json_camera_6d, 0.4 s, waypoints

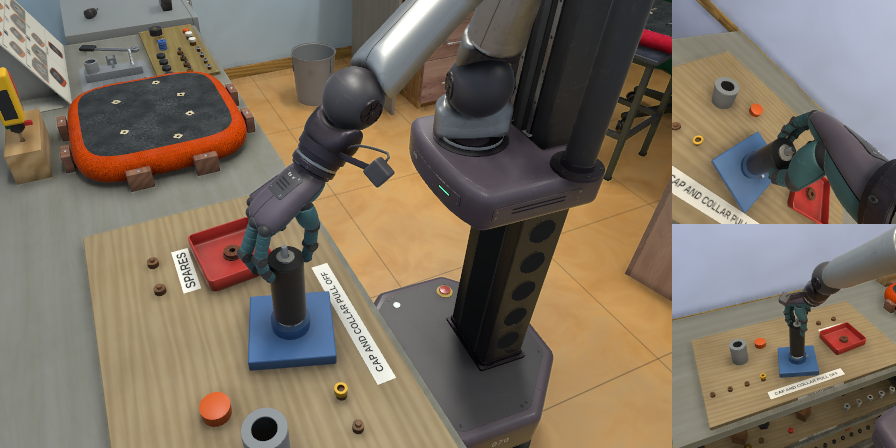R -69 52 752, 0 77 64, -86 33 -39, 45, tips 15 15 124, 24 74 125, 6 75 125, -10 43 56, -22 42 51. Camera 1478, 0 -76 -65
{"arm": {"position": [-0.069, 0.052, 0.752], "rotation": [0.512, 0.553, -0.658, -0.859, 0.329, -0.392], "gripper": 0.045, "thumb": [0.015, 0.015, 0.124], "index": [0.024, 0.074, 0.125], "middle": [0.006, 0.075, 0.125], "ring": [-0.010, 0.043, 0.056], "little": [-0.022, 0.042, 0.051]}}

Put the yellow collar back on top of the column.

{"arm": {"position": [-0.069, 0.051, 0.751], "rotation": [0.512, 0.554, -0.656, -0.859, 0.315, -0.404], "gripper": 0.064, "thumb": [0.015, 0.007, 0.124], "index": [0.024, 0.086, 0.125], "middle": [0.006, 0.086, 0.125], "ring": [-0.010, 0.040, 0.061], "little": [-0.022, 0.040, 0.055]}}
